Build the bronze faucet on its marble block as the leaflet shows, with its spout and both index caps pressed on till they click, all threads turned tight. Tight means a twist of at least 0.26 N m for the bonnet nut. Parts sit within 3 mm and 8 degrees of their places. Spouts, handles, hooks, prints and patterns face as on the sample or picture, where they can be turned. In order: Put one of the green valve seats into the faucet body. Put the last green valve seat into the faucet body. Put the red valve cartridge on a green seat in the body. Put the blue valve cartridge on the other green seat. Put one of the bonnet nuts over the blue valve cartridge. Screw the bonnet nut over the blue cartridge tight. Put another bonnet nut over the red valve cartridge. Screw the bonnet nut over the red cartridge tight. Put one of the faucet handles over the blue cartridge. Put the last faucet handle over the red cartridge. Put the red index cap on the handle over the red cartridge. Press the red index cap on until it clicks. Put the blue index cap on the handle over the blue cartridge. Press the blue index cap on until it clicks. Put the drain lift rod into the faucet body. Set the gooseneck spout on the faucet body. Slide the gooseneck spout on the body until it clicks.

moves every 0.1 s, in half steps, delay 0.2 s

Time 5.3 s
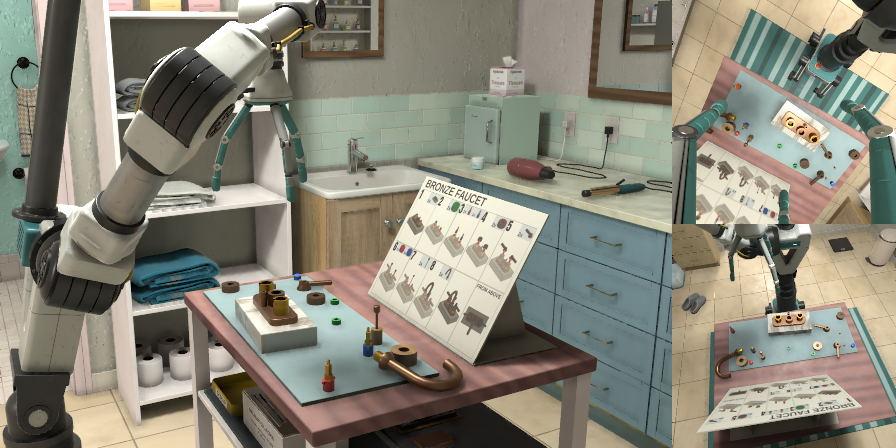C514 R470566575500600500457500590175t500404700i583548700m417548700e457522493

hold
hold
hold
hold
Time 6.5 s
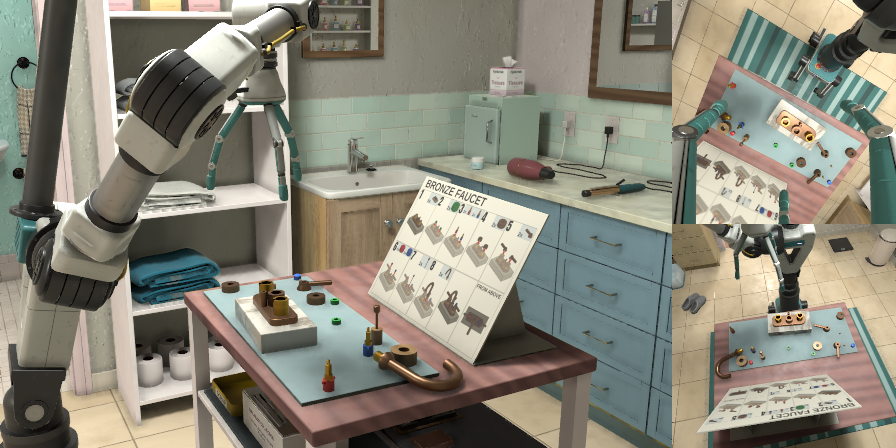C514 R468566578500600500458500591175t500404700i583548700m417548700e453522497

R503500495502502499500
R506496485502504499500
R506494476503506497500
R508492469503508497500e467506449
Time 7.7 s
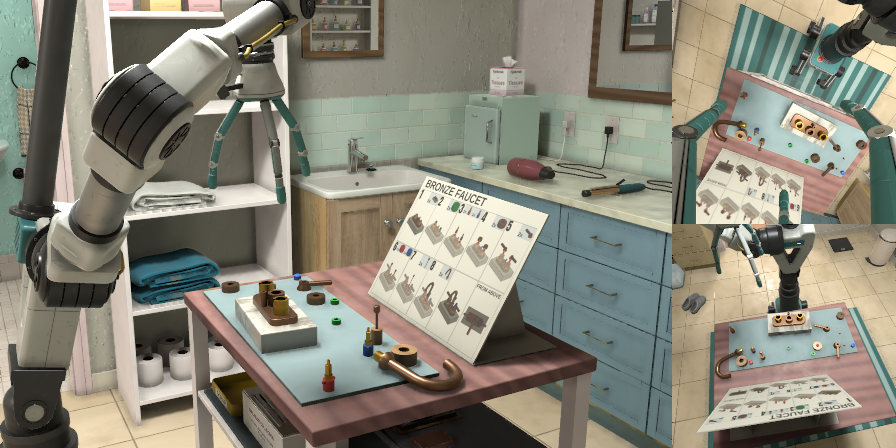C514 R470562561505600508469494595175t500404700i583548700m417548700e445526482

R502502425514512498500e452562409
R501508423516510500500e456572411
R499514428516508500500e460582413
R499520430516508500500e466590419
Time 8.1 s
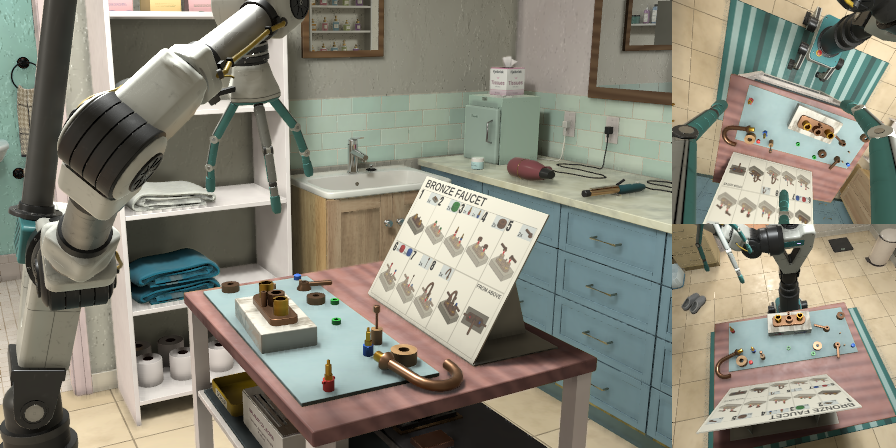C514 R471562548507599515475487596175t500404700i583548700m417548700e438533470

R495524436517506501500e472598424
R495530441518502503500e480606430
R494534450518498503500e488614437
R495540460518494503500e499620446
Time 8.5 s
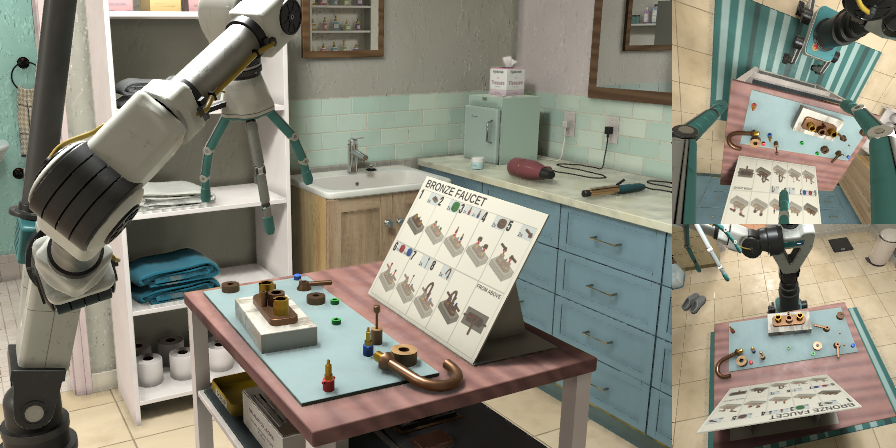C514 R470565537508596525479477595175t500404700i583548700m417548700e434545458

R497542471518492503500e511622457
R497544484518488503500e524624469
R497542497517486501500e537622482
R498542510516482500500e546620492
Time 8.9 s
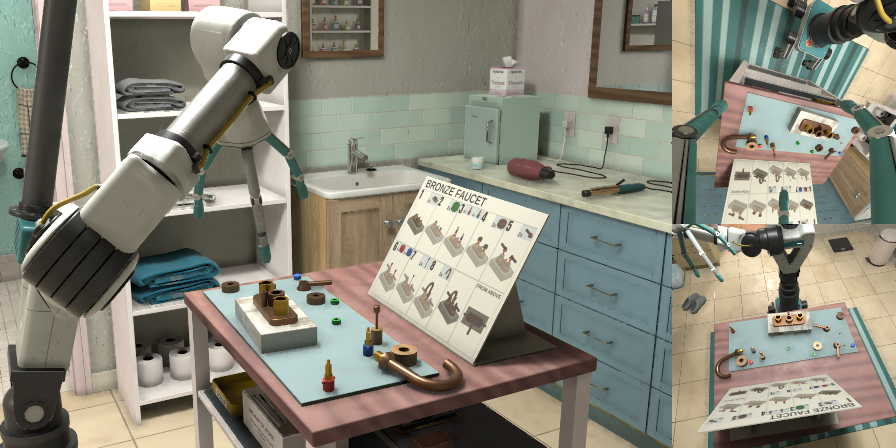C514 R469571530506593537477465591175t500404700i583548700m417548700e433562450

R498536523514478498500e554606504
R497532537512474498500e560594515
R499540548508472504500e614616551
R496522554507472499500e622604564
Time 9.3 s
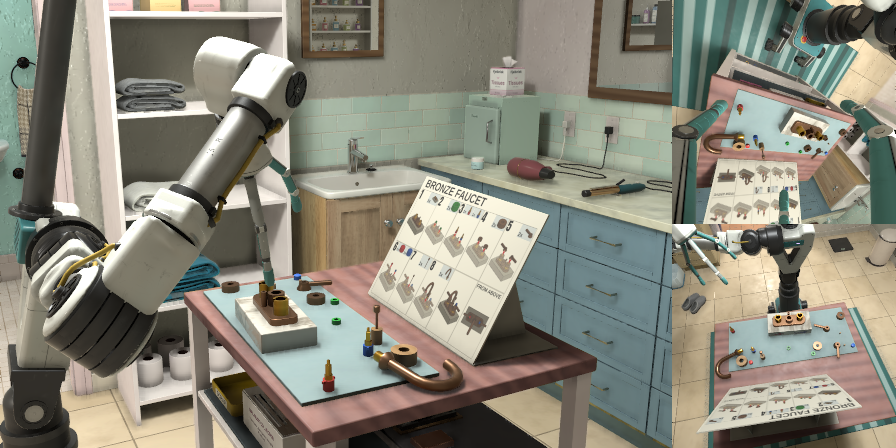C514 R467578531502589546467457584175t500404700i583548700m417548700e438578447

R495514559504472502500
R491502563500474503500e572524551
R482506560496476511500e543498535
R485508557493480516500e530486527
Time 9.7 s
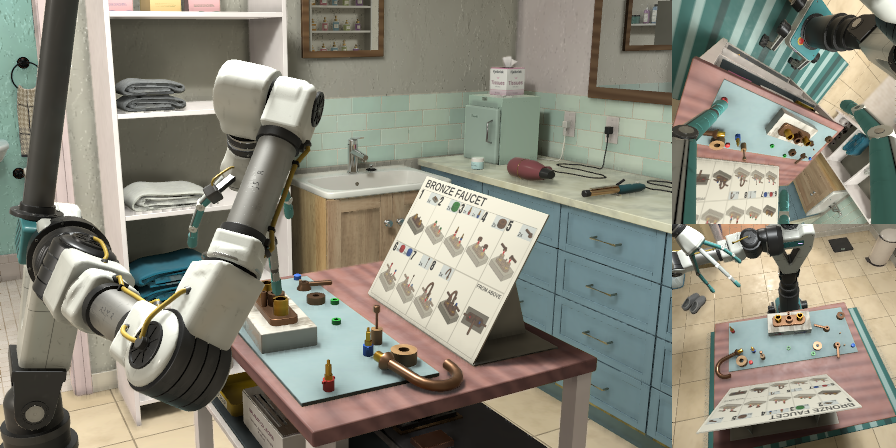C514 R466583538494587549455454576175t500404700i583548700m417548700e456594456

R491510555490486522500e522480520
R496512554487488522500e522472523
R502514558485486516500e524468525
R516522568484480506500e528462534
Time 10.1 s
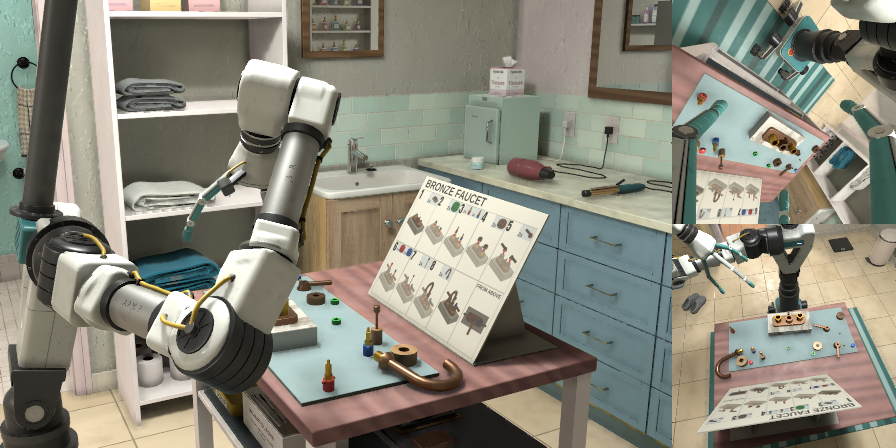C514 R462585547480588543451453573175t500404700i583548700m417548700e467594466

R530528582484474493500e538454551
R543536597482466479500e544448565
R552542608480458467500e547438581
R557544614478454461500e542426587
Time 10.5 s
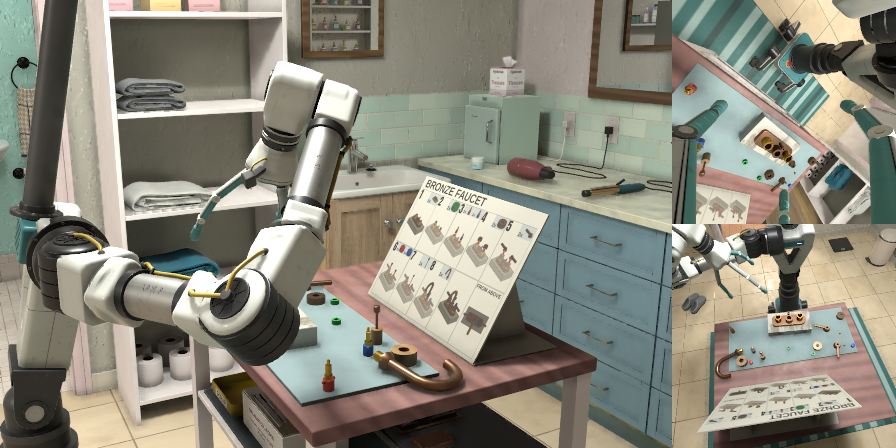C514 R465588558473591532443459571175t500404700i583548700m417548700e475589475

R557540614477454457500e534418589
R555534608476458460500e524416587
R550526599479464466500e511414575
R545520587481472471500e502418564
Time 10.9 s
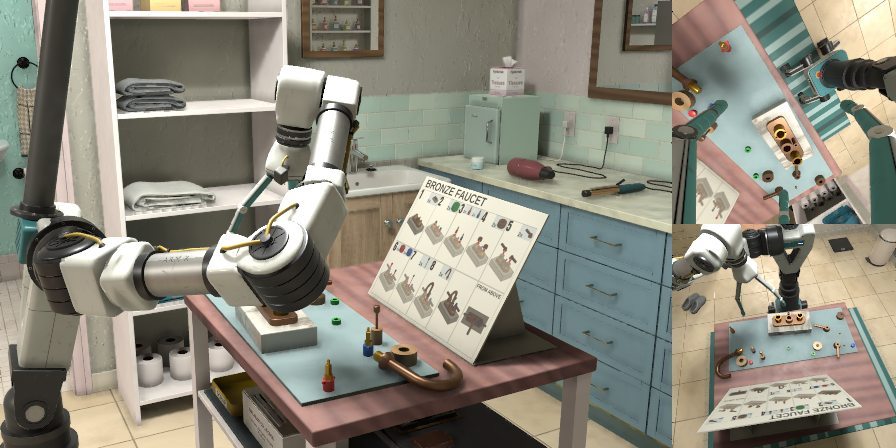C514 R475596575488598513419482556175t500404700i583548700m417548700e485578492

R541514576485482479500e493424551
R536510567488492486500e488430542
R532506559492500494500e485436531
R531504552496508498500e480438520
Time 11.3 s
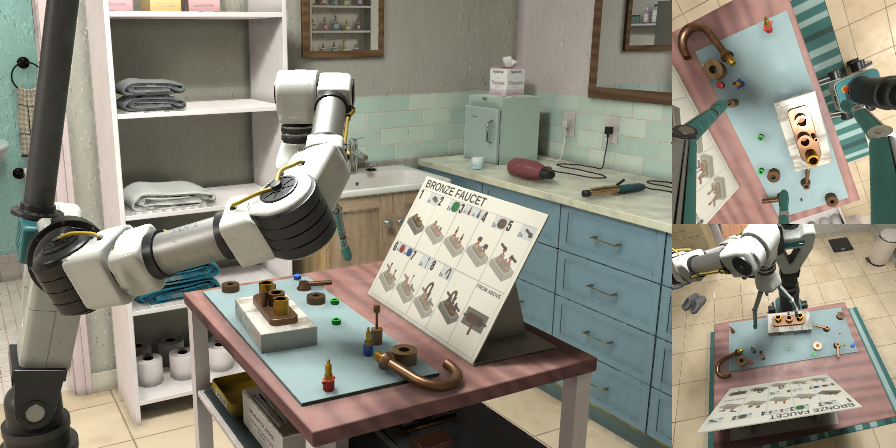C514 R484599588501600500410501544175t500404700i583548700m417548700e487564507

R529500546498512501500e480446514
R526496541501516502500e478448508
R524496535503516503500e481460503
R526496531503516503500e480462498
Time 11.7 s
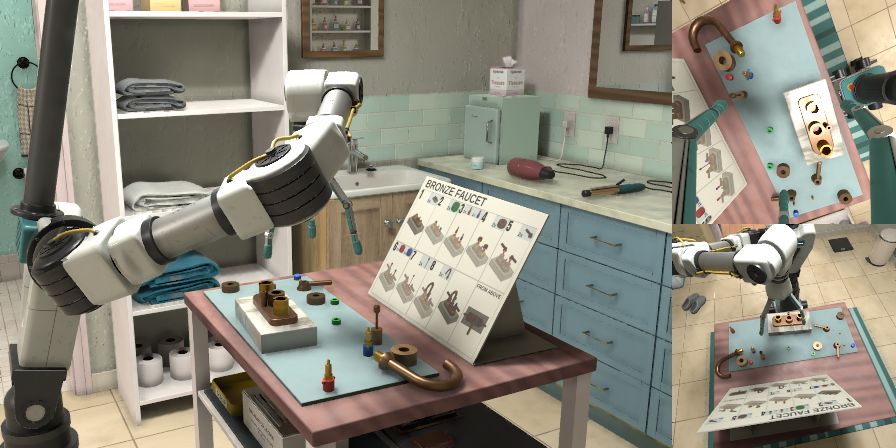C514 R489599597502600497412503547175t500404700i583548700m417548700e486555515

R525496526504514502500e482468494
R521494522504512502500e482470491
R516496518503510500500e485476489
R513498515501508502500e487480488
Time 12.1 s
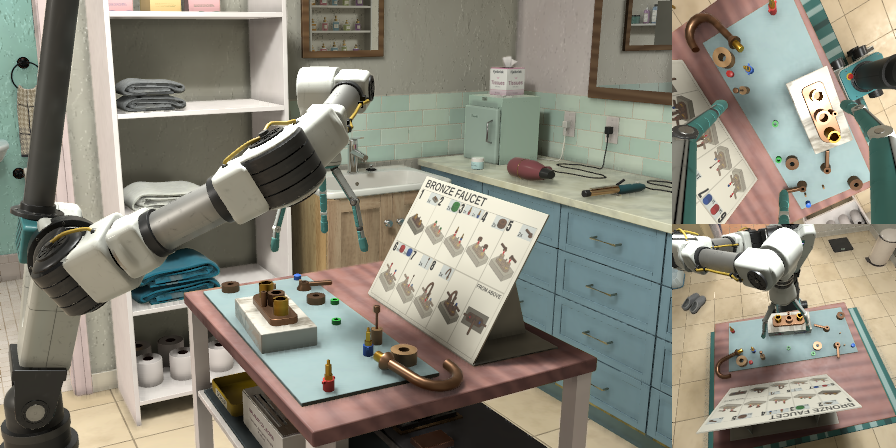C514 R492598601501600499417501555175t500404700i583548700m417548700e484549519

R510500512501506502500e487482485
Re490488482
hold
hold
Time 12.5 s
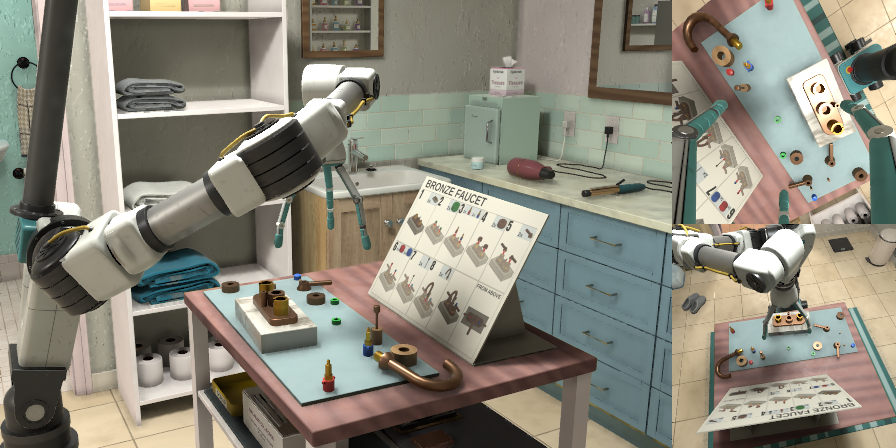C514 R494597603500600500419500559175t500404700i583548700m417548700e482546520

R503502503
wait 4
R502504506
R502504509
hold
hold
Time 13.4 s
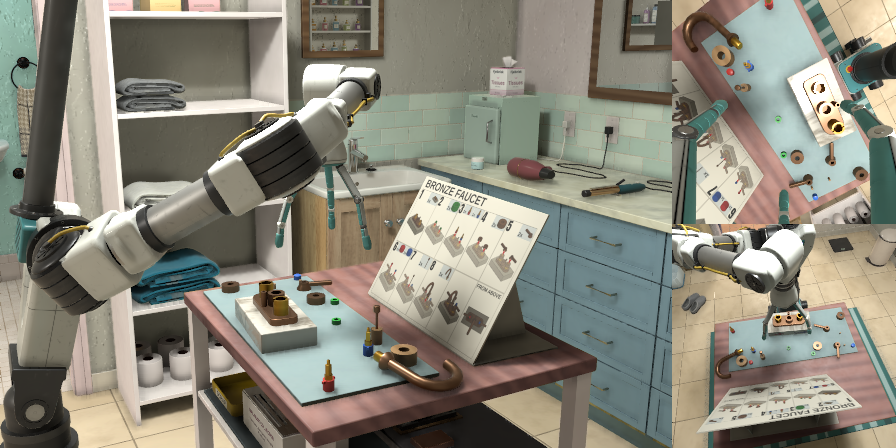C514 R494597603500600500419500559175t500404700i583548700m417548700e482546520

hold
hold
R505506506t500505500i496498500m504498500
R508510509t500510500i491495500m509495500
R509524511t500512500i490494500m510494500
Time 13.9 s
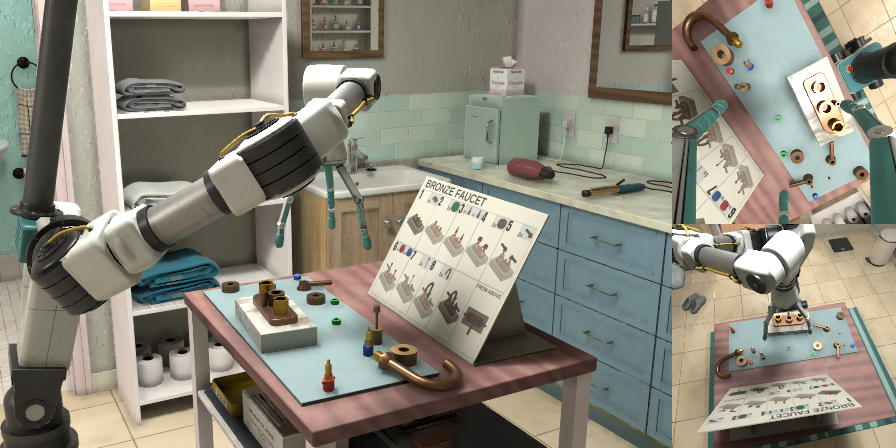C514 R494598604500600500419500559175t500404700i583548700m417548700e482546521

R510538512t500511500i490494500m509494500
R512548511t500511500i490494500m510495500
R513552512t500511500i490495500m510495500
R512554511t500511500i491495500m510495500
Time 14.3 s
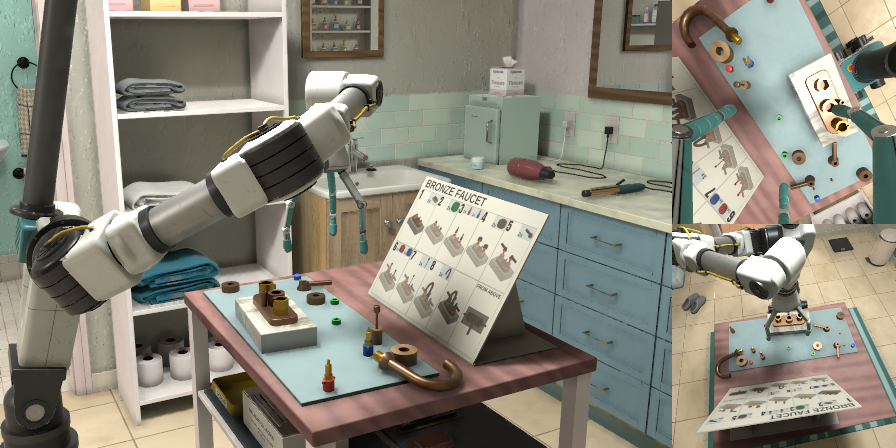C514 R495601605500600500419500559153t500417700i572541700m428541700e483547521

R510554512t500511500i490494500m509494500
R509554511t500511500i490494500m509494500
R509554511t500511500i490494500m510494500
R509554511t500511500i490494500m510495500
